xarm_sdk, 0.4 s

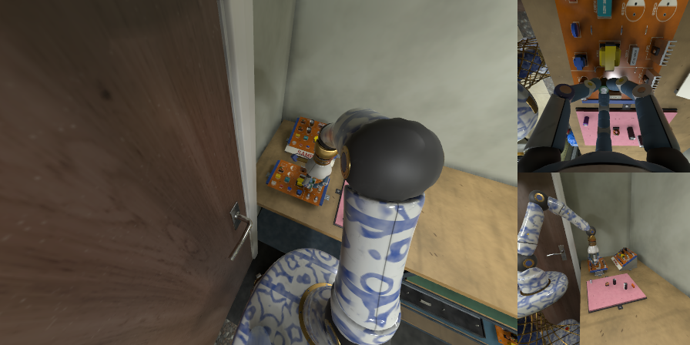R 446 161 69, -1 0 -100, 87 -49 -1, 11, tips 0 -13 147, 12 7 146, -12 8 147. Base. Camera 6 183 678, 53 25 -81, 43 -90 0
arm.set_servo_cartesian([446.1, 161.1, 69.4, -179.7, 0.5, 60.4])
arm.set_gripper_position(66)
arm.move_thumb(0.0, -13.0, 147.0)
arm.move_index(11.6, 6.7, 146.2)
arm.move_middle(-12.1, 7.5, 147.1)
base.move(0.0, 0.0, 0.0)

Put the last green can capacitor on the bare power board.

arm.set_servo_cartesian([446.7, 158.2, 62.0, -179.6, 0.2, 60.4])
arm.set_gripper_position(0)
arm.move_thumb(0.0, -7.0, 144.0)
arm.move_index(5.1, 2.7, 142.8)
arm.move_middle(-4.5, 1.6, 143.0)
